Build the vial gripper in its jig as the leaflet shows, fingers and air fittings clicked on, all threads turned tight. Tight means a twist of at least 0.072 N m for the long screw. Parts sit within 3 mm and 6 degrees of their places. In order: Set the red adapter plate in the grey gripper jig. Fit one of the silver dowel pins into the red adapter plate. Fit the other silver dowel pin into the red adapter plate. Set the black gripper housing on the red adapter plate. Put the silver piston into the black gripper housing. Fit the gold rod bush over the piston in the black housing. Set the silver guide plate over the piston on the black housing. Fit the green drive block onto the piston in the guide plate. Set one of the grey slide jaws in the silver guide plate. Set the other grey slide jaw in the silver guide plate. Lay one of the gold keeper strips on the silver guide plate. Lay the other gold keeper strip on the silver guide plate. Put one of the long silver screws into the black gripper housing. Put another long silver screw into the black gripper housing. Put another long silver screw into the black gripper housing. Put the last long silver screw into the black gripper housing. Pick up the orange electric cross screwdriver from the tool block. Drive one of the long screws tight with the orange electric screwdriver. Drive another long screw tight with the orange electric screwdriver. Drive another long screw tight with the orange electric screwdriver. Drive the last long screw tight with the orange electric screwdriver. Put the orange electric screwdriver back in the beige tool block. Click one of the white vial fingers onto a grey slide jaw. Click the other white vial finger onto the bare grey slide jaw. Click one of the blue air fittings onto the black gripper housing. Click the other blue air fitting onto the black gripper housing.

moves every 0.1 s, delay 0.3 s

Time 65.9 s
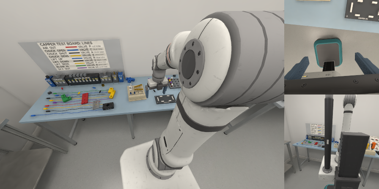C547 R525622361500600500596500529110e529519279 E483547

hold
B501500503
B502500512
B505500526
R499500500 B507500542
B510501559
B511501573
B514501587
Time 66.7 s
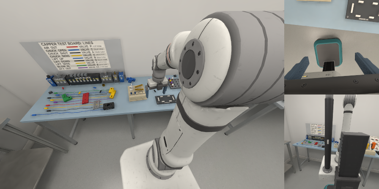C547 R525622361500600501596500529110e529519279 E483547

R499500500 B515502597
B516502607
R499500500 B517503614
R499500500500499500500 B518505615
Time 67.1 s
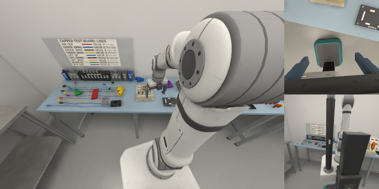C547 R524622361500600501596500529110e529519279 E483547

B517504612
R501500500 B514503608
B515506600
B515508584
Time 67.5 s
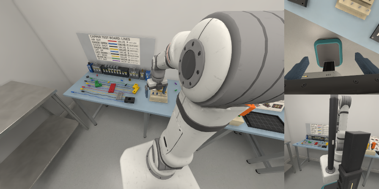C547 R524622361500600501596500530110e529519279 E483547

B509504568
R507499497 B507505558
B506508540
R497501502500501500500 B503508529
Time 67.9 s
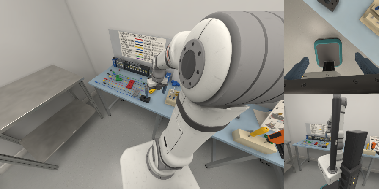C547 R525622361500600500595500530110e531519278 E483547

hold
B503509511
B509509514
B516508518
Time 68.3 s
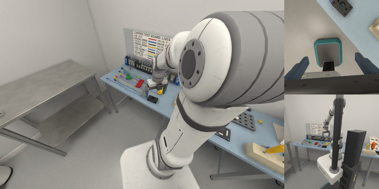C547 R524622361499600500596500529110e529519278 E483547

R502500500 B523508519
B530508520
R499501501 B536507524
B542507532
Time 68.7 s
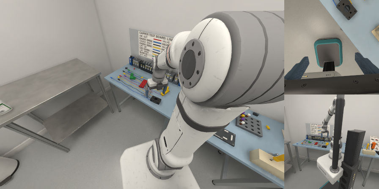C547 R524622361499600501596500529110e528519280 E483547

R499500500 B546507539
B550507545
B553507551
R500500500 B556508556
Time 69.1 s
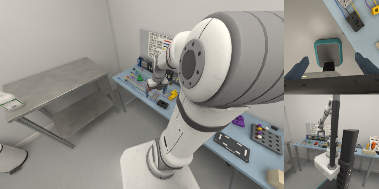C547 R525622361499600501596501529110e528519281 E483547

B558508559
B558508560
R500500500 B557508560
B556508557
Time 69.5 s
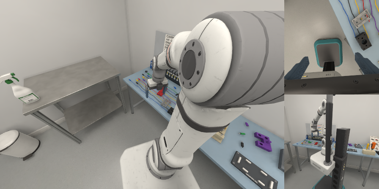C547 R524622361499600501596501529110e529519278 E483547

B553509553
B550509550
B545510547
B540510541
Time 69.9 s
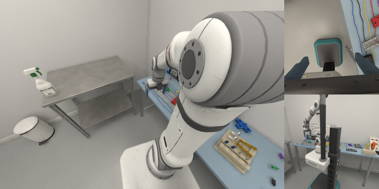C547 R524622361499600501596500529110e529519278 E483547

B535511535
B529512528
B523512520
B516513512
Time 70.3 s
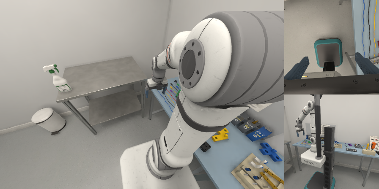C547 R524622361499600501596500529110e529519278 E483547

R501500499 B509513503
R502499499
hold
hold
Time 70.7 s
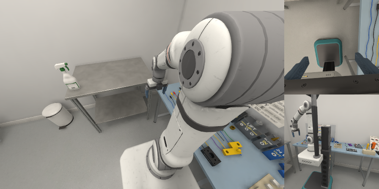C547 R524622361499600500596500529110e529519278 E483547

hold
B500500500 E497500
E481500
E453499
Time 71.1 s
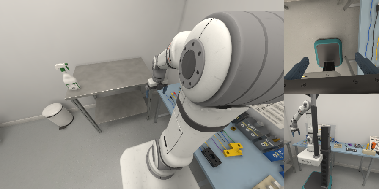C547 R525622361499600501596500529110e529519278 E483547

E418499
E386498
E360498
E345498
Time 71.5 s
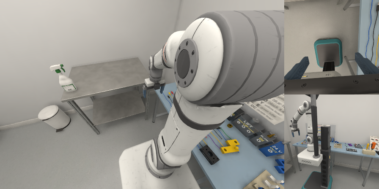C547 R517622362499600501594500535110e526519280 E480547

E340498
E348498
E367498
E396498
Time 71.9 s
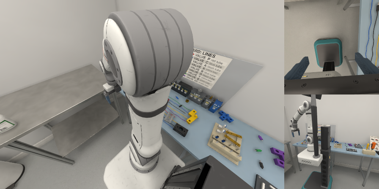C546 R451622352499600500565500576110e500519285 E451546

E432499
hold
hold
hold
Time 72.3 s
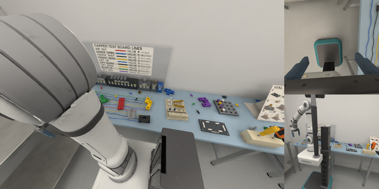C546 R394622304499600500512500599110e471519274 E417546

hold
hold
hold
R508491521500508500462
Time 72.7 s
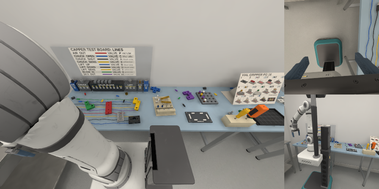C546 R386622289499600500500500600110e466519270 E410546

R516483543500515500500
R523485558500518500500
R524493561500517500500
R523499562500517499500
R523499563501516499500
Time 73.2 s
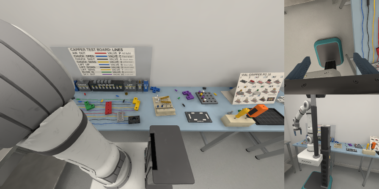C546 R389618300499600499512501599098e468519269 E410546

R524500563501516499500
R524500562501516499500
R524501563501516499500
R524500563501516500500
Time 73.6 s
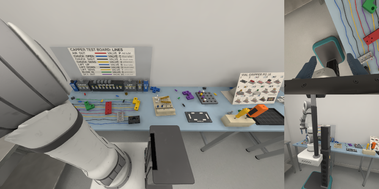C546 R399617325499600499535501594072e466520271 E410546

R524500563501516500500
R524501563501516499500
R523504563500517499500
R522509561500518499500
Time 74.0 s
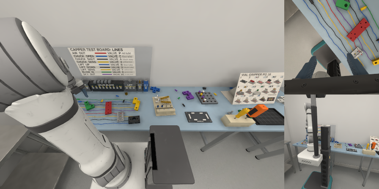C546 R409617354499600500557501582072e459521284 E410546

R521522556501520500500
R518537547501521499500
R512552533501520499500
R506561519501519499500
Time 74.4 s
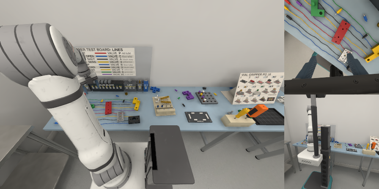C546 R418621378499600499576501565072e455525300 E410546

R503566507501518500500
R501566502500517500500
R500567501500516500500
R499562500500514500500
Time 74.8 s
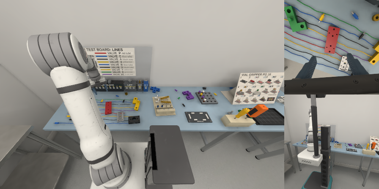C546 R422644387500600500590500543072e451533316 E410546

R499540499501509500500
R500515499
hold
hold
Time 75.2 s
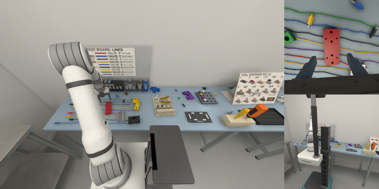C546 R422666387500600499597500526072e447540326 E410546

hold
R501515498500501500500
R501530496500502500500
R501538496
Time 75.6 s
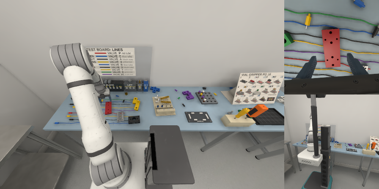C546 R422668387500600500597500524072e446541327 E410546

R500535497500501501500
R501531498
R501526500
R500515501
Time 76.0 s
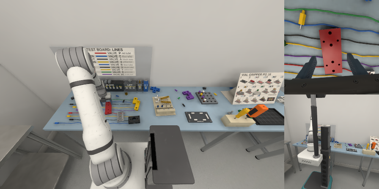C546 R422679386500600500597500522072e444546332 E410546

R500506500
hold
hold
R500500500500500500460
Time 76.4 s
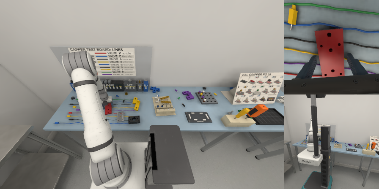C546 R422688386499600500598501522072e442551338 E410546

R500500500500500500460
R500500500500500500460
R500500500500500500460
R500500500500500500490
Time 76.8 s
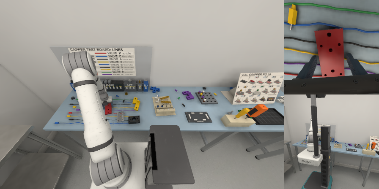C546 R422688386499600500598501522066e442552338 E410546

R500500500500500500490
R500500500500500500490
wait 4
R500490500
R500480500
R500467500
R500459499
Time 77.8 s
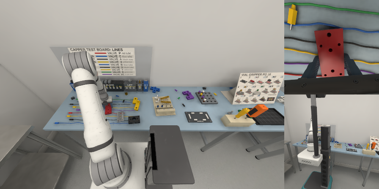C546 R422687386499600500598501522056e443551337 E410546

R500454500
R500457500
R500473500
R500489500
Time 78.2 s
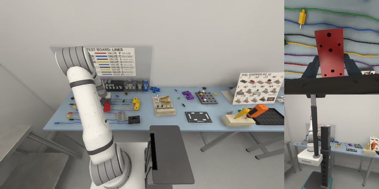C546 R422672386499600500598501522056e446543329 E410546

hold
hold
hold
B499500500
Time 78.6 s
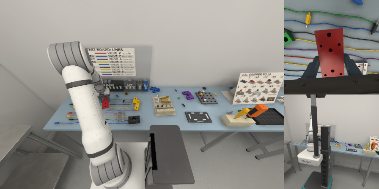C546 R422666386499600500598501522056e447540325 E410546

B495500500
B489500500
B483500500
B477500500
B471500499
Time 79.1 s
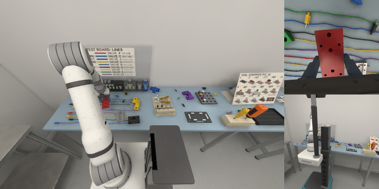C546 R423666386499600500598501522056e447540325 E410546

B465500499
B460500499
B455500498
B451500498
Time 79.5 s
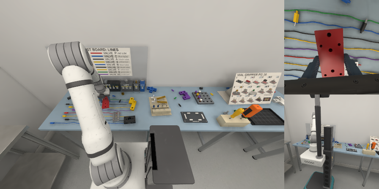C546 R422666386499600500598501522056e446540325 E410546

B448500498
B445500497
B442501497
B439501497
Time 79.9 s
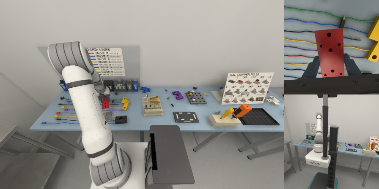C546 R422666386499600500598501522056e444540325 E410546

B438500498
B438500498
B439500498
B439500498
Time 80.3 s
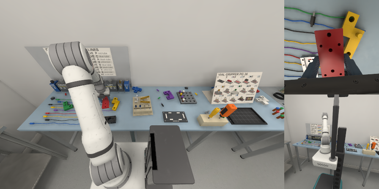C546 R422666386499600500598501522056e444540325 E410546

B440500498
B442500498
B445500498
B448500498
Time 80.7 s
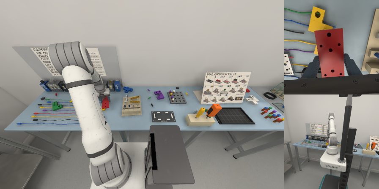C546 R422666386499600500598501522056e444540325 E410546

B452501498
B456501497
B461501499
B466501500
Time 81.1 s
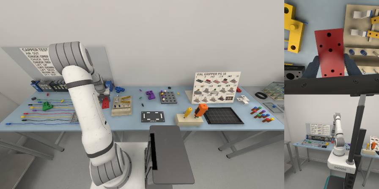C546 R422666386499600500598501522056e444540325 E410546

B472501501
B477501501
B483501502
B490501502
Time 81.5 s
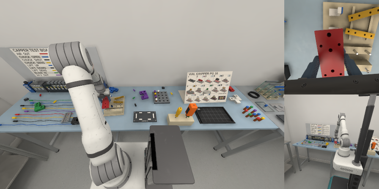C546 R422666386499600500598501522056e445540325 E410546

hold
hold
hold
hold
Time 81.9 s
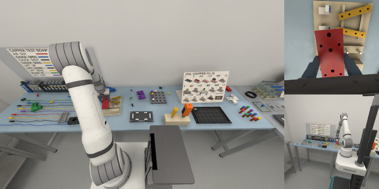C546 R422666386499600500598501522056e446540325 E410546

R523490493500487500500 B500500500
R546482486500475500500
R563483481500470500500
R565491480500472500500
